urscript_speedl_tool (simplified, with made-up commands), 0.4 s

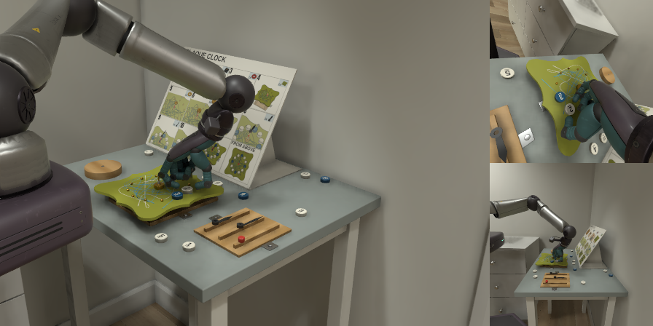R -115 470 1022, 6 100 -3, -98 7 18, 20, tips 17 22 106, 17 71 107, 6 43 73, -10 41 64, -22 40 58. Base. Camera 507, 1 37 93, 100 -2 0

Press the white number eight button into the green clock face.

speedl(in_tool([-0.004, -0.129, -0.034, -0.04, 0.02, 0.44]), a=5)
rq_move(200)
set_thumb([0.000, 0.000, 0.000])
set_index([0.000, 0.000, 0.000])
set_middle([0.000, 0.000, 0.000])
set_ring([0.000, 0.000, 0.000])
set_little([0.002, -0.001, 0.004])
set_base([0.000, 0.000, 0.000])
